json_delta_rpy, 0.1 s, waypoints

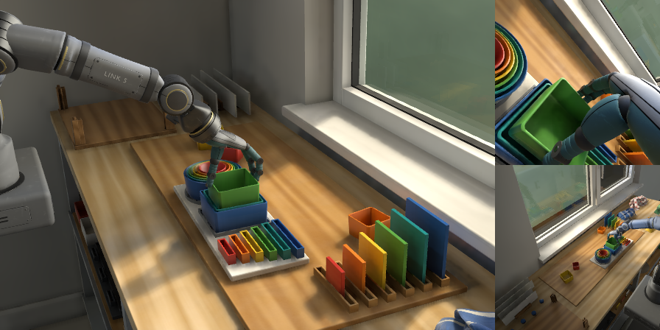R 516 -247 116, 0 -4 -100, 100 -5 0, 81, tips 13 -11 103, 18 83 105, 3 83 105. Base. Camera 114 -1362 651, 33 86 -39, 92 -38 -4

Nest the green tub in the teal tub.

{"arm": {"position": {"x": -0.1, "y": 0.1, "z": -23.7}, "rotation": {"roll": 0.0, "pitch": -0.1, "yaw": 0.0}, "grip": 0.82, "thumb": {"thumb_x": -0.1, "thumb_y": 16.8, "thumb_z": 3.6}, "index": {"index_x": -0.1, "index_y": -8.6, "index_z": 1.4}, "middle": {"middle_x": 0.0, "middle_y": -6.8, "middle_z": 0.1}}, "base": {"forward": 0.0, "left": 0.1, "turn_left": 0.0}}
